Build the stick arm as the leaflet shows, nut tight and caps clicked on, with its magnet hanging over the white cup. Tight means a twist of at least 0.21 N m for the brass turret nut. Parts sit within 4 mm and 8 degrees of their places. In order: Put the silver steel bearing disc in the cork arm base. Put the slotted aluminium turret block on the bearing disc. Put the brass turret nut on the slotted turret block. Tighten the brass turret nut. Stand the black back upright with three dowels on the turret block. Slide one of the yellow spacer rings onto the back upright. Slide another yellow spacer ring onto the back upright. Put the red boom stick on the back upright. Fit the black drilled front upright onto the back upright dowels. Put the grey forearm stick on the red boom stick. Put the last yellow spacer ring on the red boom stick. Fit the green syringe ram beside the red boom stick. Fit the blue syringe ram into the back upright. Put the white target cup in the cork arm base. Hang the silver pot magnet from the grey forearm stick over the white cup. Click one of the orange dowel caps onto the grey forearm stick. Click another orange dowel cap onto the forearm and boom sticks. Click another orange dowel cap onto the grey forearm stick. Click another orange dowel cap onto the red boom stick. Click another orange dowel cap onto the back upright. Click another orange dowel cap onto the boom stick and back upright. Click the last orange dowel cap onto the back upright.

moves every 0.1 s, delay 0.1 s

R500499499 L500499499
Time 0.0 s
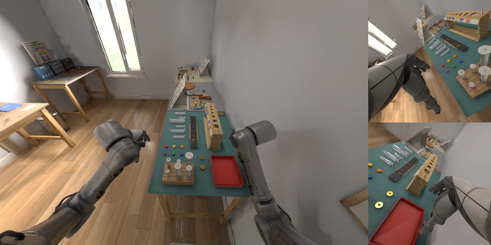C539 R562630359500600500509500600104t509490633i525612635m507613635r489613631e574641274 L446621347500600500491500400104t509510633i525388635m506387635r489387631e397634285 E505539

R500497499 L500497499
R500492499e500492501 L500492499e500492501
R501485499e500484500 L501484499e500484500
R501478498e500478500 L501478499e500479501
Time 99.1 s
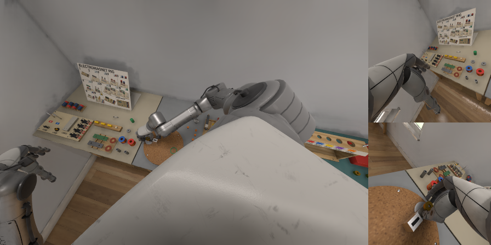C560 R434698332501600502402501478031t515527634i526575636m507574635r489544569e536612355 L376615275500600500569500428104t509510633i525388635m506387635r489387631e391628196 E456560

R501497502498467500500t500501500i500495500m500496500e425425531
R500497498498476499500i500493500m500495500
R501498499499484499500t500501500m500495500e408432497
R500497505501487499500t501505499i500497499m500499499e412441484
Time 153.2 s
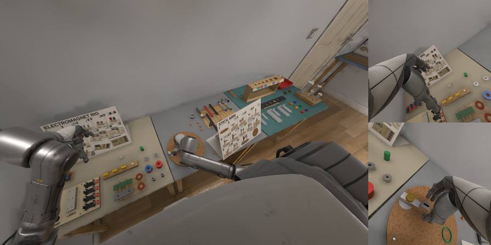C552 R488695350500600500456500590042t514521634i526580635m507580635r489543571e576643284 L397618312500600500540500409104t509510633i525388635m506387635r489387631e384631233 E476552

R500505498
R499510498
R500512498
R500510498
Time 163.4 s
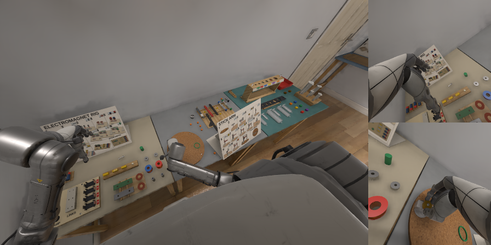C552 R475701346499600500473500596019t516534633i526569634m507568634r489547560e559648277 L397617312500600500540500409104t509510633i525388635m506387635r489387631e384630234 E476552

Rt502531487
Rt501525490i498489496m499491496
Rt500510497i499496499m500496499
Rt500499500i500501500m501500500
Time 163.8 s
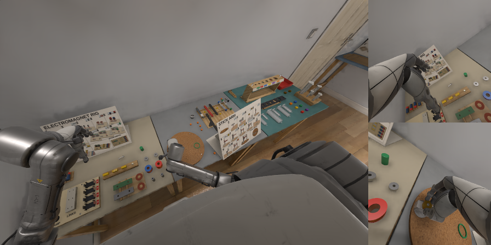C552 R475701346500600500475500597019t516533633i526569634m506568634r489547560e558648277 L397617312500600500540500409104t509510633i525388635m506387635r489387631e384630234 E476552

Rm501501500
Ri500501500m500501500
Rt500501500i500501500m500501500
Rt500499500i500503500m500503500
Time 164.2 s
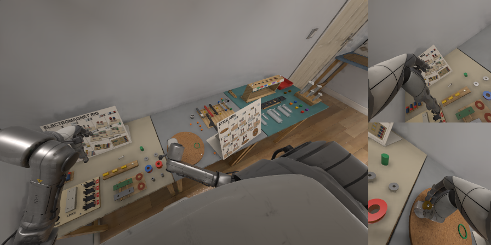C552 R475701346500600500475500597024t515530633i526571634m507569634r489547560e558648277 L397617312500600500540500409104t509510633i525388635m506387635r489387631e384630233 E476552

Ri500502500
R501498499500498500500t500499499i500501500
R501495500500482500500i500498500
R500492500501463500500m500499500e539485540
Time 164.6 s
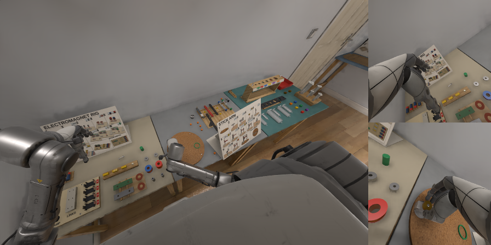C552 R475700345500600500471500596027t515529633i526572634m507572634r489547560e559648277 L397618312500600500540500409104t509510633i525388635m506387635r489387631e384630233 E476552

R502492500501453500500t500498500i500500501m499500500r500498503e548474558
R503493500499451500500t500498501i500502501m500501501r500499505
R502494500499450500500m500502501r500499506
R501497500499451500500t500499501i500502500m500502501r500499506
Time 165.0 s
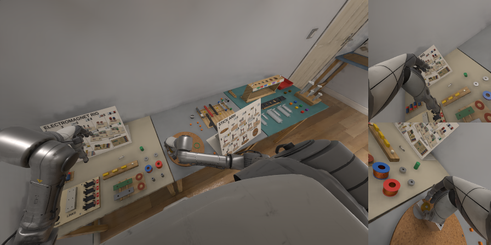C552 R474698345501600502412500548029t515527633i526573635m507573635r489546565e578634306 L397617312500600500540500409104t509510633i525388635m506387635r489387631e383631233 E476552

R501498499498451500500r500499505
R501498500498451500500r500498504
R502498501498455500500
R503498502498460500500
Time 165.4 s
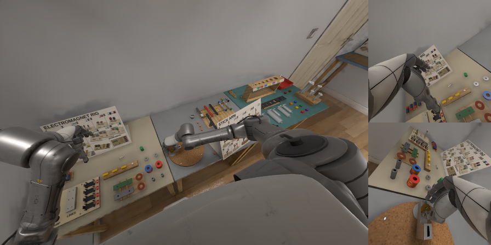C552 R474698345500600502402501480031t515527634i526574635m507574635r489543571e575607338 L397617312500600500540500409104t509510633i525388635m506387635r489387631e384630233 E476552

R504498503498463499500r500500501e453446546
R502497502499462499500
R500496499499459499500
R499497497498455499500
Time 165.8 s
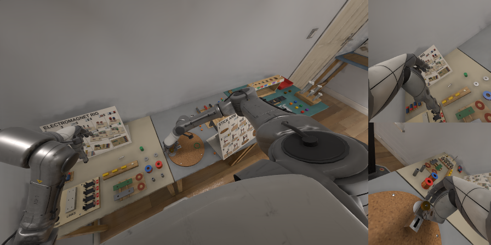C552 R475698346500600502423501436031t515527634i526574635m507574635r489543571e562593350 L397618311500600500540500409104t509510633i525388635m506387635r489387631e384630233 E476552

R499498498498452499500
R499500499499451499500e449506498
R500502499500453499500
R500505499500469498500
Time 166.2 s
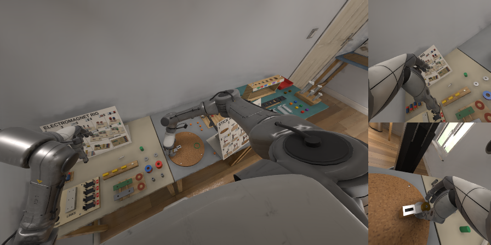C552 R475698345498600501482500402031t515527634i526574635m507574635r489543571e546596350 L397617311500600500540500409104t509510633i525388635m506387635r489387631e384630233 E476552

R500508499500488498500
R501506499
R502502499i500499500m500499500
Rt501504500i500496500m500495500
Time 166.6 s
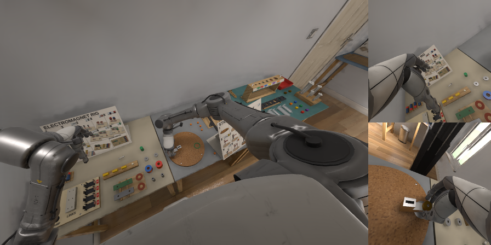C552 R475701345500600500501500400031t515527634i526574635m507574635r489543571e537598349 L397618311500600500540500409104t509510633i525388635m506387635r489387631e384631233 E476552

hold
Ri500496500m500495500
Rt500499500i500496500m500495500
Ri500496500m500500499
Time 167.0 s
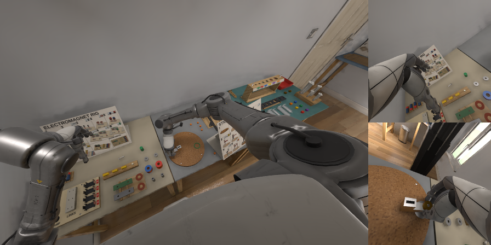C552 R475701345500600500501500400024t515529634i526569635m507569636r489543571e536598349 L397618311500600500540500409104t509510633i525388635m506387635r489387631e384631233 E476552

R501499499500501500500i500496500m500500499
R501499500500515500500e510499502
R501500500500531501500t501512497i499495498m500493498r500500499
R501500500500539501500t502522494i498491496m500488496r500500497
R501499500500541501500t503530490i497486495m499483494e537498501
